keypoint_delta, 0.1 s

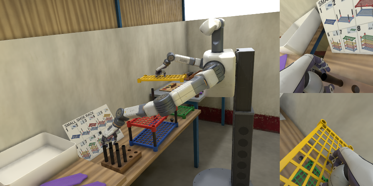R 146 496 1982, 0 100 -1, -95 0 31, 34, tips 16 12 124, 16 76 125, 6 45 63, -10 43 56, -22 42 51. L -259 709 1228, 0 100 0, 99 0 17, 34, tips 15 -22 124, 24 -71 126, 7 -72 125, -10 -40 66, -22 -39 59. Base. Camera 848, -3 30 95, 100 10 0

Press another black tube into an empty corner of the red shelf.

R500499500486501504515501495t501517498i501484498m500500500r500500500l501499500 L501503499490500499509500502t500496500i500506499m500505500r500500500l500500500 B500500500
